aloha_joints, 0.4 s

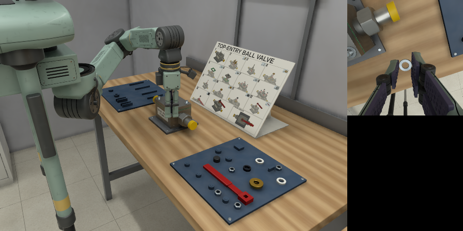R joints -50 105 60 133 59 100 -68, 502 -110 120, 0 -1 -100, -37 -93 0, 20. Torso joints 587. Base. Camera 73 -834 534, 46 76 -46, 85 -52 0
[-0.867, 1.825, 1.055, 2.325, 1.031, 1.741, -1.194, 0.16, 0.587, 0.000, 0.000, 0.000]

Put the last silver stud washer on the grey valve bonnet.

[-1.179, 1.850, 1.039, 2.278, 1.009, 1.762, -0.852, 0.16, 0.588, 0.000, 0.000, 0.000]
